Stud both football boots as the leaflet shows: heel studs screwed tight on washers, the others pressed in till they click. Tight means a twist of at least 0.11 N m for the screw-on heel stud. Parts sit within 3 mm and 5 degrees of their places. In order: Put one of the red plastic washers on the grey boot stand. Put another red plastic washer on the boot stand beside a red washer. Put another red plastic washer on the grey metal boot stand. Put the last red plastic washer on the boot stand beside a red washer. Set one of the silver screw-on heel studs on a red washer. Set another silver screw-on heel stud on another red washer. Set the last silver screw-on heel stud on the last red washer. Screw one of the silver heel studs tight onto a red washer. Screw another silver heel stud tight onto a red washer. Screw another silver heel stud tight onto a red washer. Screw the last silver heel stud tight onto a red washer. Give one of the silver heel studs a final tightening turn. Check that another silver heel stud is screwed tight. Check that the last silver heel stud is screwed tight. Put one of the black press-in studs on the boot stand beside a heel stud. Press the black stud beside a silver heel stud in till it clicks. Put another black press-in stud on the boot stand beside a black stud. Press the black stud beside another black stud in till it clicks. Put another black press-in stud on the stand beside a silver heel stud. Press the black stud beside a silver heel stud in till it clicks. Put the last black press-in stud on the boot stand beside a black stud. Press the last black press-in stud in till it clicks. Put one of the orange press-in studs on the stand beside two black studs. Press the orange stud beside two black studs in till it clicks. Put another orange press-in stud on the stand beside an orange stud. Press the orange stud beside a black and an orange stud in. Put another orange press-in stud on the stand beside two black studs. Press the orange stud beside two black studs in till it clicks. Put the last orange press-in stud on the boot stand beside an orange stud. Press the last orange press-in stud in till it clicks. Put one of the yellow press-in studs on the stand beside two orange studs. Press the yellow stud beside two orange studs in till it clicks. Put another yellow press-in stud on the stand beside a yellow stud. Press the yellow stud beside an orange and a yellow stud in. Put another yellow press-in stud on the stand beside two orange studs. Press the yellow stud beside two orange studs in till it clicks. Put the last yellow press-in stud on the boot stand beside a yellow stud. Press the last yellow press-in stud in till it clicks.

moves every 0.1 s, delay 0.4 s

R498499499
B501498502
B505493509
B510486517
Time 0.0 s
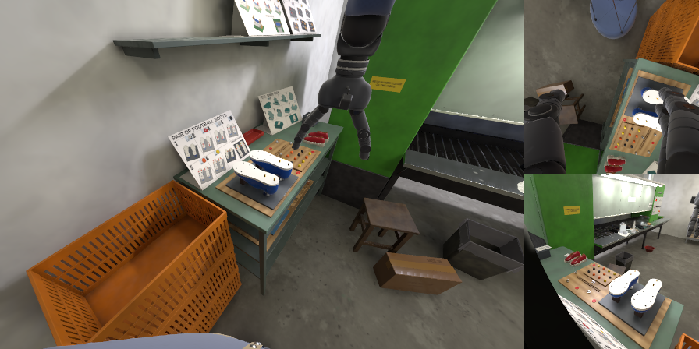C539 R547563358500600500407500536152t500408677i515590678m485590678e626456282

R501500501 B515479526
B520473534
B525467542
B530461549
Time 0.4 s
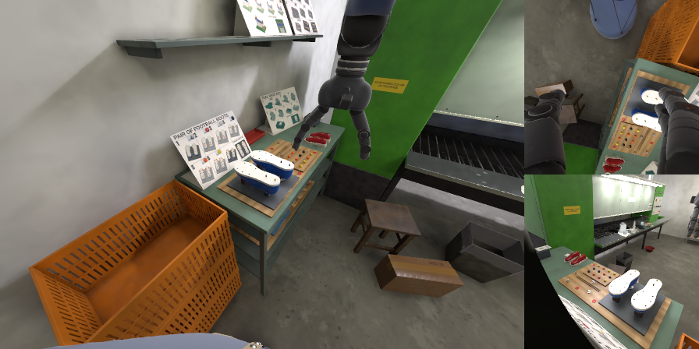C539 R547563358500600500407500536152t500408677i515590678m485590678e627456281

B534456556
B537452561
B539449565
B542447568
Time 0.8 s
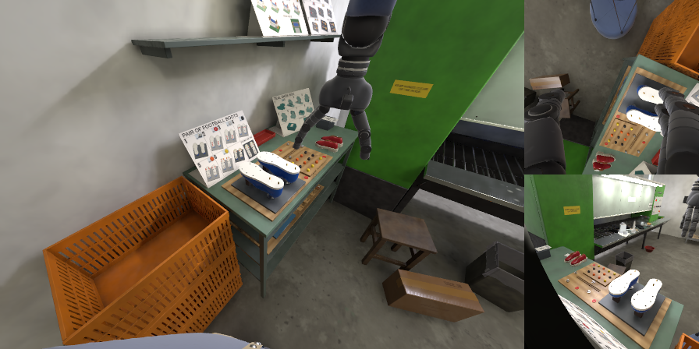C539 R547563358500600500407500536152t500408677i515590678m485590678e625457279

B544445571
B544444572
B544444571
B543445570
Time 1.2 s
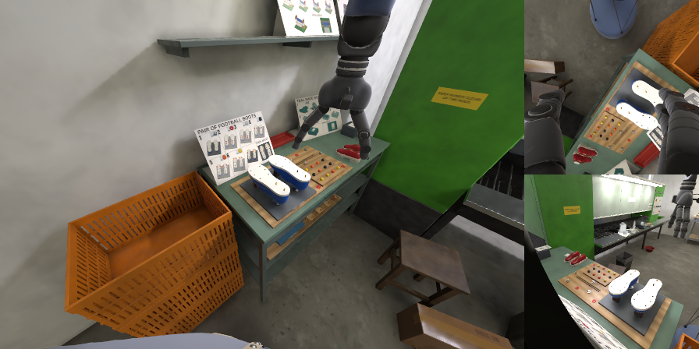C539 R547563358500600500407500536152t500408677i515590678m485590678e624456278

B542447568
B540449565
B536453560
B533457554
